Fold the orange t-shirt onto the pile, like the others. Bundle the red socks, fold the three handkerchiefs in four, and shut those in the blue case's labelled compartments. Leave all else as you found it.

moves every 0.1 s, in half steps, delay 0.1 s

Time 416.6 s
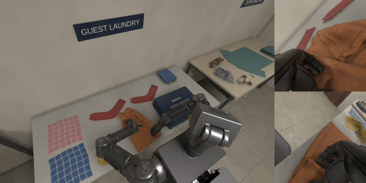C550 R556773357506600504420507440037t513515604i518564605m503564605r489564602l477566592e630687387 L498773376498600505541505409037t512485604i518436605m503436605r489435602l477434592e461695304

hold
R501500498t500505500i500495500m500495500r500495500l500496500 Lt500495500i500505500m500505500r500505500l500505500
R503500499 L498498499
Ri500495500m500495500r500495500 L499498502t500495500i500505500m500505500r500505500l500505500
R504498500t500504500i500495500m500495500r500495500l500496500 Lt500496500i500505500m500505500r500505500l500505500
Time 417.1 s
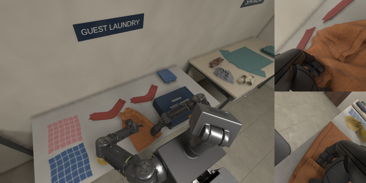C550 R556773357506600504420507440029t513518604i518560605m503560605r489560602l477563592e630687387 L498773376498600505541505409029t512482604i518440605m503440605r489439602l477438592e461695304

Ri500495500m500495500r500495500l500496500 L499498502t500496500i500505500m500505500r500505500l500505500
R503498499t500503500i500495500m500495500r500495500l500496500 L499498502t500496500i500505500m500505500r500505500l500505500
R503500499t500503500i500495500m500494500r500495500l500495500 L499500502t500496500i500506500m500505500r500505500l500505500
Rt500504500i500495500m500495500r500495500l500495500 L499500502t500496500i500506500m500505500r500505500l500505500
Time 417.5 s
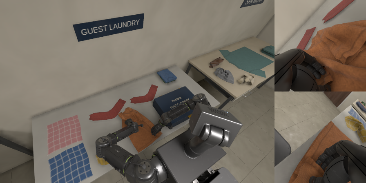C550 R557773357505600504420507440019t513522604i518554605m503554605r489554602l477558592e630686387 L497773377498600505541505409018t513477604i518446606m504446605r489446602l477444592e461695305

R503500499i500495500m500494500r500495500l500494500 L499500502t500496500i500506500m500505500r500506500l500505500
R503498499t500504500i500495500m500494500r500495500l500494500 L499498502t500495500i500506500m500505500r500506500l500505500
R504498500t500504500i500494500m500494500r500495500l500494500 L499498502t500495500i500506500m500505500r500506500l500505500
Rt500504500i500494500m500494500r500495500l500494500 L499498502t500495500i500507500m500505500r500506500l500505500
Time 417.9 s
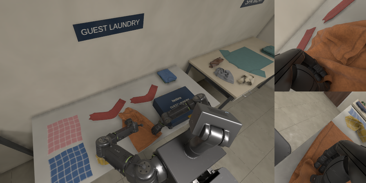C550 R557773358505600504420507440009t513526604i518548606m503547606r489548602l477551592e631686387 L497773377498600505541505409007t513472605i518453606m504452606r489453602l477450592e462695305

Rt500504500i500494499m500494499r500495500l500494500 Lt500495500i500507499m500506500r500506500l500505500
Rt500505500i500494499m500494499r500495500l500494500 Lt500495500i500507498m500506500r500506500l500505500
Rt500505500i500494499m500494500r500494500l500494500 Lt500495500i500506498m500506500r500506500l500505500
Rt499506500r500494500l500495499 Lt500493499m500506499l500505500
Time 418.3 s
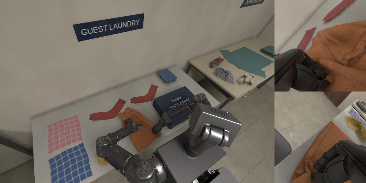C550 R557773358506600504420507440001t513529605i518543606m503541605r489543602l477544592e631686387 L497773378498600505541505409000t513469605i518458606m503457606r489459603l476456592e462695305

Rt499507499i500495498 Lt500492499
Rt500505499i499497499m501498499 Lt502479492i498510496m501506496
Rt502523491i498488495m501493496l500499500 Lt505463479i497519490m501511493
Rt505538479i497480490m502489493 Lt508453465i495527484m502516490
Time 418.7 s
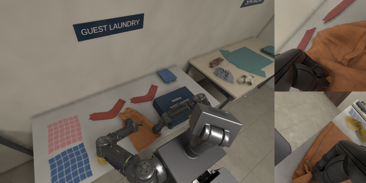C550 R557773358506600504420507440000t513529606i518541605m503539606r489538602l477540591e631686387 L497773378498600505541505409000t512467605i518458606m504459606r489462603l476460592e462695305

Rt508547467i496474484m502486490 Lt508454467
Lt509457468i496527484
R499498497 L499496497
R499496497 L498490496t510460469
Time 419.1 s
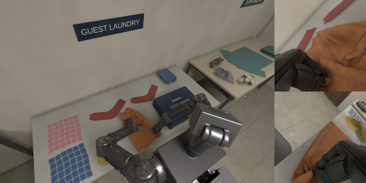C550 R557773358506600504420507440000t513531605i518540605m503538606r489538602l477540592e631686387 L497773378498600505541505409000t510461603i518459605m503459606r489462603l476460592e462695305

R498492496 L493480496
R496486495 L491470495
R495482493e494488506 L487462495
R495482493 L487458495
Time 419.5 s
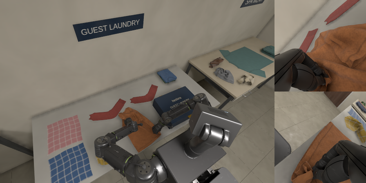C550 R557772358506600504420507440000t513532605i518540605m503538606r489538602l477540592e631686387 L496769377498600505541505409000t510461603i518459605m503459606r489462603l476460592e460693304

R495482493 L485456494e481468496
R495482493 L485456494
R495482493 L487460495
R497486494 L489466496
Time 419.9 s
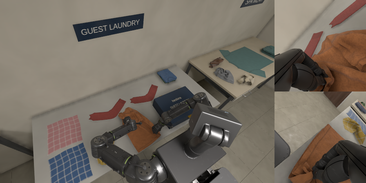C550 R556768357505600504420507440000t513532605i518540605m503538606r489538602l477540592e631684388 L493762377498600505541505409000t510461603i518459605m503459606r489462603l476460592e457688303

R498490496 L493476496
R499494497
L499494497
hold
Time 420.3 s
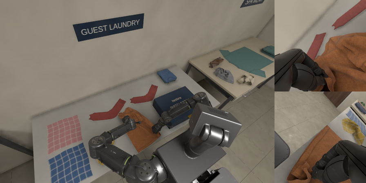C550 R555767356506600504420507440000t513532605i518540605m503538606r489538602l477540592e631683388 L492758376498600505541505409000t510461603i518459605m503459606r489462603l476460592e455685301

hold
hold
R498498496501500498500 L491496495501502498500
R493498492505500496500 L482492492501504494500
R490498490508500491500 L470486487502508489500
